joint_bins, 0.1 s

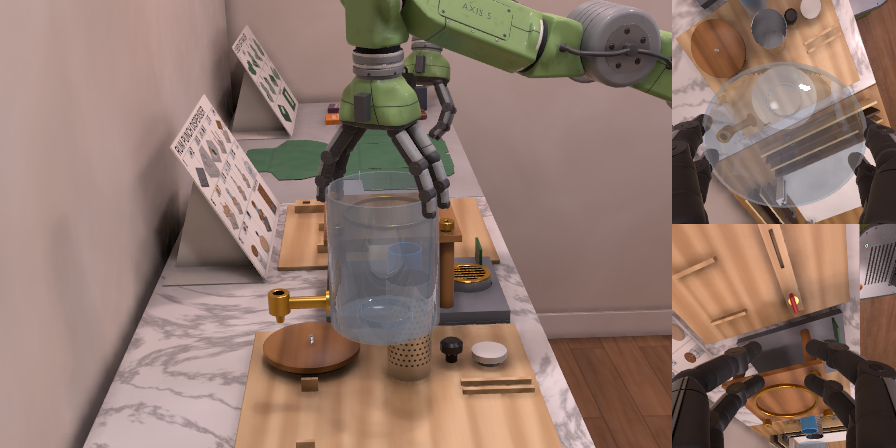R joints 9 31 51 33 85 -151 -109, 641 -194 240, 5 34 -94, -99 15 0, 39, tips 18 -27 146, 18 28 146, -18 27 146, -18 -27 146. L joints 24 60 42 12 62 -150 17, 632 441 328, 0 0 -100, -94 35 0, 126, tips 19 74 146, 18 -73 146, -18 -72 147, -18 72 146. Torso joints 824. Base. Camera 483 1518 697, 18 -92 -35, -98 -17 -4

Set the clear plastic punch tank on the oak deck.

128 128 128 128 128 128 128 80 128 128 128 128 128 128 128 128 128 128 128 128 128 133 127 124 129 127 129 234 128 128 128 128 128 128 128 128 128 128 128 128 128 128 128 128
